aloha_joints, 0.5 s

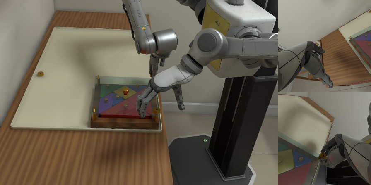R joints 112 16 -98 98 -59 97 19, 375 40 105, 2 -1 -100, -25 -97 1, 19, tips 16 33 134, 26 68 136, 7 67 135, -11 47 61. L joints 50 121 -44 141 84 -50 53, 473 423 233, 0 0 -100, -100 0 0, 104, tips 9 10 133, 25 -112 135, 6 -113 135, -11 -113 131. Torso joints 626. Base. Camera 750 1144 810, -23 -79 -57, -97 24 6
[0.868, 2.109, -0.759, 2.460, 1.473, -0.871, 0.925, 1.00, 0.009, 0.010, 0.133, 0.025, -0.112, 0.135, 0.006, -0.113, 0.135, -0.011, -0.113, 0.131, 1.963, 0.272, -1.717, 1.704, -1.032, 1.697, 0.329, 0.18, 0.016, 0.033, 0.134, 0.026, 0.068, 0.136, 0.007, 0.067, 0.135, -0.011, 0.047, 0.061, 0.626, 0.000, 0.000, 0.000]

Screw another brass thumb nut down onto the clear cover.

[0.869, 2.111, -0.760, 2.461, 1.474, -0.871, 0.924, 1.00, 0.009, 0.010, 0.133, 0.025, -0.112, 0.135, 0.006, -0.113, 0.135, -0.011, -0.113, 0.131, 1.982, 0.287, -1.699, 1.705, -1.014, 1.718, 0.323, 0.04, 0.016, 0.040, 0.132, 0.025, 0.062, 0.134, 0.006, 0.065, 0.135, -0.011, 0.045, 0.064, 0.626, 0.000, 0.000, 0.000]
